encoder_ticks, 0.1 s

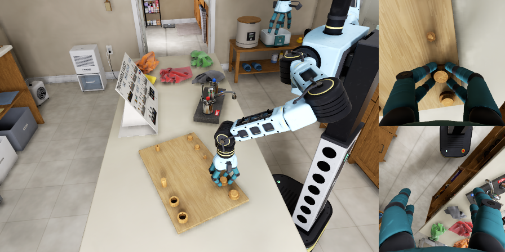R joints -22 133 52 114 -45 91 142, 362 -193 369, 0 0 -100, 0 100 0, 112, tips 19 -66 131, 19 66 131, -19 66 131, -19 -66 131. L joints 75 138 -112 119 84 -57 39, 117 549 25, 0 0 -100, -53 -85 0, 13, tips 19 13 130, 19 -17 130, -19 -21 131, -19 17 131. Torso joints 731. Base. Camera -259 1073 767, 58 -55 -61, -71 -70 -4
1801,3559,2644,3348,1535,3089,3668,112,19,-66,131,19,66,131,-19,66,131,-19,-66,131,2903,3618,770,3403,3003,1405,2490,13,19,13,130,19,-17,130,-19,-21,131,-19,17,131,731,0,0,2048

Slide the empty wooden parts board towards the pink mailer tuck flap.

1801,3561,2645,3348,1536,3089,3669,112,19,-66,131,19,66,131,-19,66,131,-19,-66,131,2904,3616,769,3401,3003,1405,2490,0,19,3,125,19,0,124,-19,-3,124,-19,-1,123,731,0,0,2048
